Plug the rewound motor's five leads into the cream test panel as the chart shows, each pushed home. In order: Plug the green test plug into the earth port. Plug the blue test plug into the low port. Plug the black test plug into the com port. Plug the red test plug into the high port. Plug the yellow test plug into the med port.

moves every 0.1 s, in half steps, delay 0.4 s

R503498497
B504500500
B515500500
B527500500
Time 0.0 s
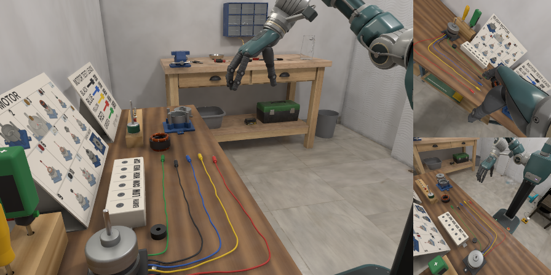C523 R534542436500600500406500467096t515488623i521606624m504606625r487607622l472604602e596470514

R495504497 B534500500
B531500500
B521500500
hold
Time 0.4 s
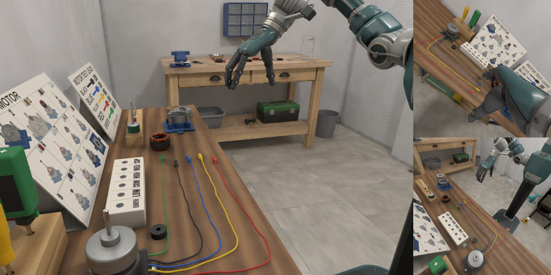C523 R531541435500600500406500467096t515488623i521606624m504606625r487607622l472604602e594470513

hold
hold
hold
hold
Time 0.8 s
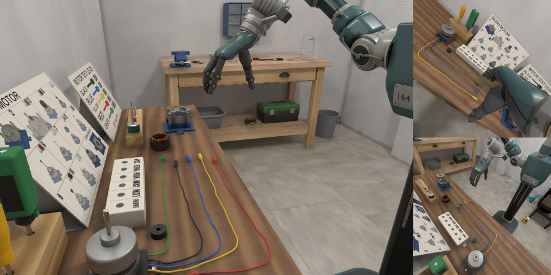C523 R518543431501600501406501467096t515488623i521606624m504606625r487607622l472604602e582470509

hold
hold
hold
hold
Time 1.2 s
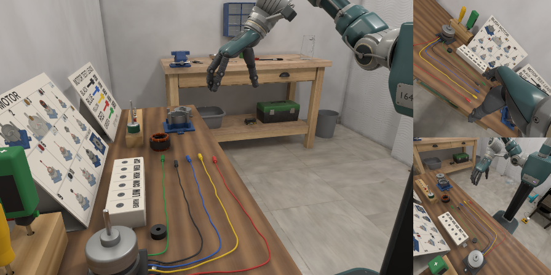C523 R520542432500600500406500467096t515488623i521606624m504606625r487607622l472604602e583470509

hold
hold
Ri498500500m500487500r500495501
Ri496500500m500461491r500472499l501485506
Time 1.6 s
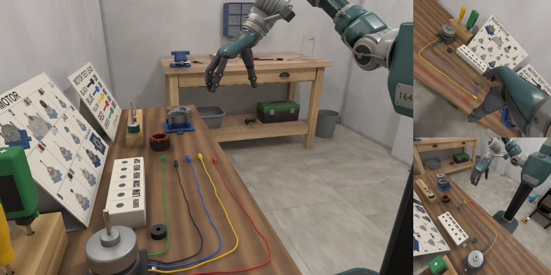C523 R520542432500600500406500467096t515488623i521606624m504606625r487607622l472604602e582470509

Ri495500500m501444468r501440477l505454502
Rm502454454r502441452l507437478
Ri498500500m502477460r505466447l506453454
Rm501494479r503492468l504481457
Rr500500492l500499478
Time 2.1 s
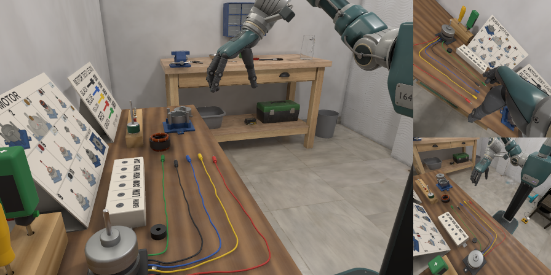C523 R520542432500600500406500467089t515488623i518605624m504579621r487588622l472595606e582470509

Rr500500498l501500496
Rr499501498l501501498
Re490522513
R503500497l500500499e484538521
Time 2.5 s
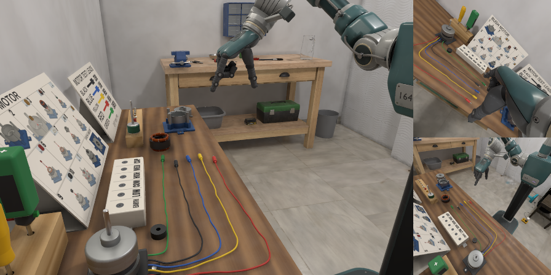C523 R520542432500600500406500467072t515488623i516605624m506544575r491540568l478538563e582470509

R504504505t500503501i500497501l500500499e488542526
R508514528t500509502i500492502e505550540
R514528554t500511501i500489501
R517542577t500511501i500488500
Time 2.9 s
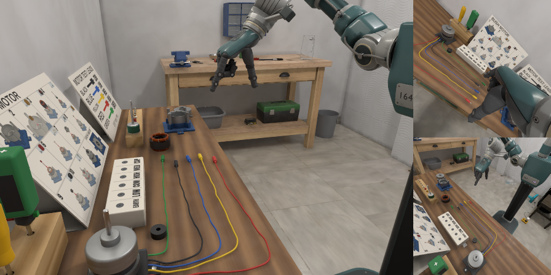C523 R520542431500600500406500467072t515488623i516605624m506544575r490540567l479539560e582471510

R517548582t500509498i500489494
R513542565503500500500t500509492i500488486
R506532545t500511486i501488483
R502526537504500499500t501510484i501490488
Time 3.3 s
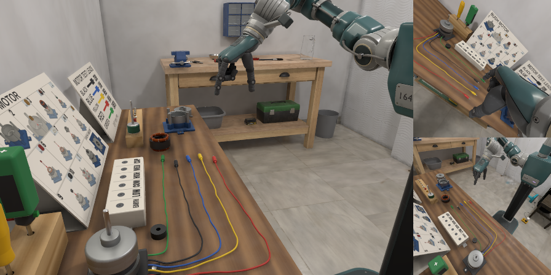C523 R521547440500600500406500467057t515498625i516595626m506544575r490541566l479539560e582482518

R500530537504500499500t501510489i501490495e499692508
R495534538506500500500t501512494i501490499e499676490
R492536540t501510498i501490500e517612489
R487532534507502502500t501511499i500495500e518556493
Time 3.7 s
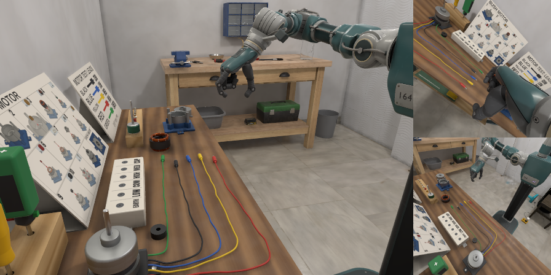C523 R523555453500600501406500467035t516511615i516578610m506544575r490541566l479539560e589507531

R482528525510502502500i500496500
R476526515510502502500t499497500i500497499m500500499r500500499
R470522507511502504500t499494500i500499500r500499500
R467522501511502504500t500499500i500499500e480466498
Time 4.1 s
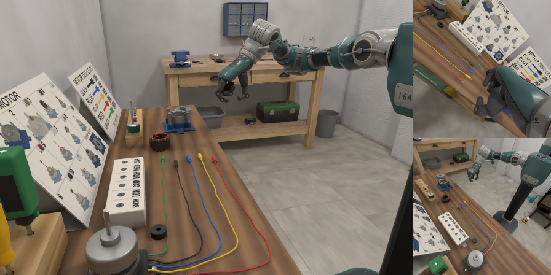C523 R521562462499600503405500468016t517524606i517566608m506544575r490541566l479539560e590540531

R463520497514504504500t501503500m500500501e470502489
R461520491514504504500t501504500e457544471
R457520483514502504500t500503499i500497499r500501500
R456520479517502504500t501509497i502491496m500500497r500501498l500500498
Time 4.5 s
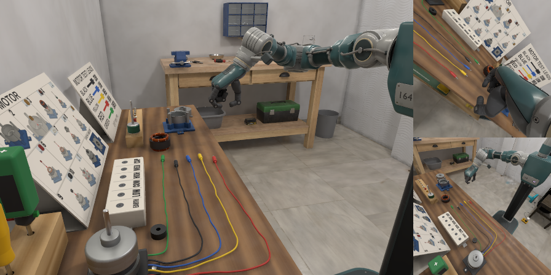C523 R515568465498599511405501469015t516524606i518564607m506543574r490540566l479539560e590538531

R453520475521504506500t500502500i500501500m500501500r500501500l501500500
R448518473522504508500i499503501m500500501
R447520471524504506500i499505502m500500502r500500501l500500501
R446522470526504507500
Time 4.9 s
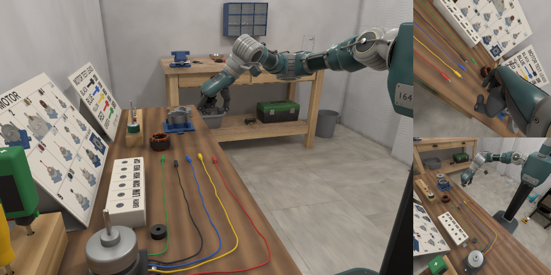C523 R506572463496598521404502471009t517529606i518563607m506543574r490540566l479539560e581544525

R445524468528504508500
R442524468528504508500
R440528469531506508500
R439530471533506509500
